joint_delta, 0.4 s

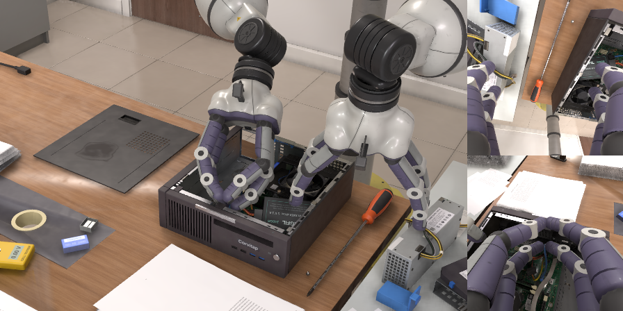R joints 82 -9 -98 50 46 -42 150, 1025 246 97, 72 32 -61, 39 -92 -2, 0, tips 29 -8 235, 29 12 235, -29 12 236, -29 -15 236. L joints 84 26 -70 40 -102 104 -56, 906 467 127, -15 -6 -99, 36 -93 0, 202, tips 29 116 235, 29 -115 234, -29 -116 235, -29 115 235. Torso joints 590. Camera 1924 924 930, -67 -50 -55, -61 79 2

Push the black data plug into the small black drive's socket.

R500503496509486498510500t500513494i500481492m500479491r500522491 L500500500499500500500500i500500500m500500500r500500500
